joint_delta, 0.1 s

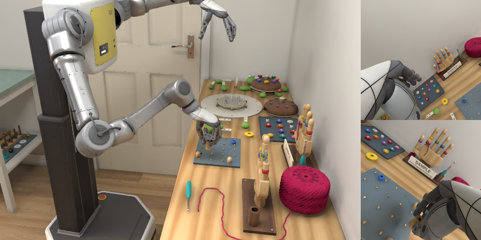R joints 24 34 -48 118 10 -83 57, 571 -147 96, 1 0 -100, 100 7 1, 10, tips 16 37 134, 26 65 135, 6 62 135, -11 44 65. L joints 85 54 -61 135 67 -99 95, 556 86 440, 0 0 -100, -100 0 0, 104, tips 9 10 133, 25 -112 135, 6 -113 135, -11 -113 131. Torso joints 816. Base. Camera 720 -1289 731, -20 88 -43, 98 22 0

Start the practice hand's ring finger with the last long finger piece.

R526545546517577499466490t501512496i499495498m500495498r500501497 B500500500
